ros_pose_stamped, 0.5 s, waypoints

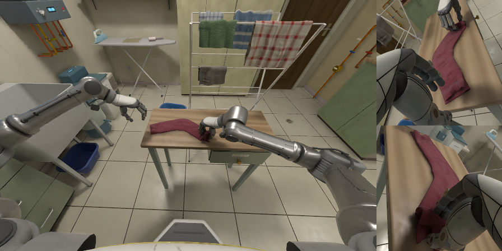R 581 -81 838, 4 5 -100, 61 79 7, 29, tips 14 25 134, 24 71 135, 7 69 136, -11 70 131. L 610 288 927, 3 -7 -100, -32 95 -7, 44, tips 14 -21 134, 25 -81 135, 6 -81 135, -11 -81 132. Base. Camera 135 3 1385, 69 2 -73, 3 -100 0
right_pose: {position: {x: 0.5808, y: -0.0807, z: 0.8381}, orientation: {x: 0.325, y: 0.945, z: 0.030, w: 0.012}}
right_gripper: {position: 0.0287}
right_thumb: {thumb_x: 0.0143, thumb_y: 0.0249, thumb_z: 0.1345}
right_index: {index_x: 0.0244, index_y: 0.0705, index_z: 0.1351}
right_middle: {middle_x: 0.0067, middle_y: 0.0691, middle_z: 0.1358}
right_ring: {ring_x: -0.0111, ring_y: 0.0698, ring_z: 0.1310}
left_pose: {position: {x: 0.6099, y: 0.2881, z: 0.9271}, orientation: {x: -0.161, y: 0.986, z: -0.036, w: 0.008}}
left_gripper: {position: 0.0439}
left_thumb: {thumb_x: 0.0137, thumb_y: -0.0207, thumb_z: 0.1342}
left_index: {index_x: 0.0249, index_y: -0.0807, index_z: 0.1349}
left_middle: {middle_x: 0.0065, middle_y: -0.0809, middle_z: 0.1353}
left_ring: {ring_x: -0.0113, ring_y: -0.0814, ring_z: 0.1318}
base: {forward: 0.0000, left: 0.0000, turn_left: 0.000}

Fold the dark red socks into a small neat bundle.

right_pose: {position: {x: 0.5856, y: -0.0749, z: 0.8353}, orientation: {x: 0.326, y: 0.945, z: 0.032, w: 0.012}}
right_gripper: {position: 0.0082}
right_thumb: {thumb_x: 0.0161, thumb_y: 0.0358, thumb_z: 0.1346}
right_index: {index_x: 0.0253, index_y: 0.0599, index_z: 0.1356}
right_middle: {middle_x: 0.0067, middle_y: 0.0580, middle_z: 0.1358}
right_ring: {ring_x: -0.0111, ring_y: 0.0619, ring_z: 0.1311}
left_pose: {position: {x: 0.6101, y: 0.2881, z: 0.9270}, orientation: {x: -0.161, y: 0.986, z: -0.036, w: 0.008}}
left_gripper: {position: 0.0438}
left_thumb: {thumb_x: 0.0133, thumb_y: -0.0209, thumb_z: 0.1342}
left_index: {index_x: 0.0249, index_y: -0.0810, index_z: 0.1349}
left_middle: {middle_x: 0.0065, middle_y: -0.0808, middle_z: 0.1353}
left_ring: {ring_x: -0.0113, ring_y: -0.0815, ring_z: 0.1318}
base: {forward: 0.0000, left: -0.0002, turn_left: 0.000}
